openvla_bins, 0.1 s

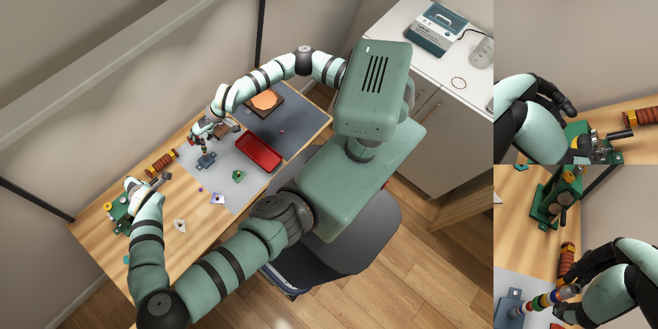R -146 -84 1099, -2 40 92, -95 29 -15, 21, tips 12 22 104, 20 56 105, 5 56 105. L -301 59 966, 12 6 99, 92 37 -14, 14, tips 14 -21 90, 14 -58 92, 6 -36 62. Base. Camera 1970, 3 -41 -91

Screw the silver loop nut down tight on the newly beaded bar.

128 128 128 129 113 94 68 128 128 128 128 128 128 128 128 128 128 128 128 128 128 128 44 128 128 128 128 128 128 128 128 128 128 128 128
